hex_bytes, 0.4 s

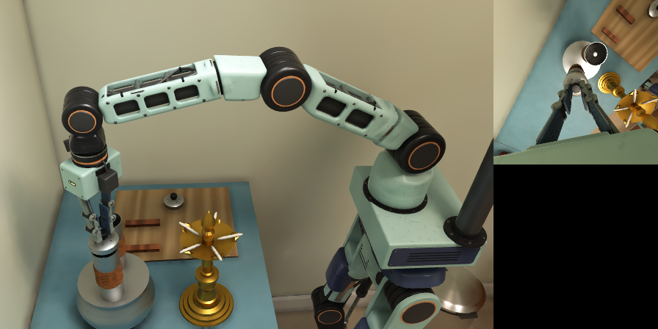R -251 735 714, 0 100 -1, 54 1 84, 19. Base. Camera 1053, 4 61 79, 100 -6 0

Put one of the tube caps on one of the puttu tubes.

81F80087A800800800EEA800800800
